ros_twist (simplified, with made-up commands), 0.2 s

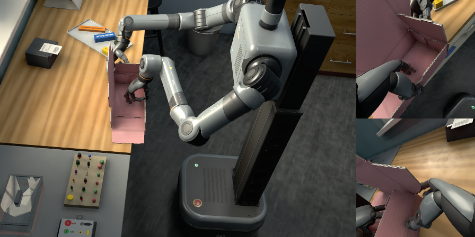R 572 -189 823, -45 79 -43, 85 22 -48, 45, tips 15 6 124, 28 91 125, 6 43 74, -13 40 66. L 457 -56 802, -39 9 -92, -90 19 40, 53, tips 26 -39 123, 29 -106 123, 6 -111 122, -12 -32 90. Base. Camera 446 1206 2095, -8 -67 -74, -99 -1 11

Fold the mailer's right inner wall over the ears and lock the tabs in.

right_twist: {linear: {x: -0.027, y: 0.033, z: 0.011}, angular: {x: -0.21, y: 0.24, z: -0.80}}
right_gripper: {position: 0.027}
right_thumb: {thumb_x: -0.002, thumb_y: 0.005, thumb_z: -0.001}
right_index: {index_x: -0.001, index_y: -0.006, index_z: 0.000}
right_middle: {middle_x: 0.000, middle_y: 0.000, middle_z: -0.009}
right_ring: {ring_x: 0.000, ring_y: 0.000, ring_z: -0.008}
left_twist: {linear: {x: 0.000, y: 0.000, z: 0.000}, angular: {x: 0.00, y: 0.00, z: 0.00}}
left_gripper: {position: 0.038}
left_thumb: {thumb_x: 0.000, thumb_y: 0.000, thumb_z: 0.000}
left_index: {index_x: 0.000, index_y: 0.000, index_z: 0.000}
left_middle: {middle_x: 0.000, middle_y: 0.000, middle_z: 0.000}
left_ring: {ring_x: 0.000, ring_y: 0.000, ring_z: 0.000}
cmd_vel: {linear: {x: 0.000, y: 0.000}, angular: {z: 0.00}}
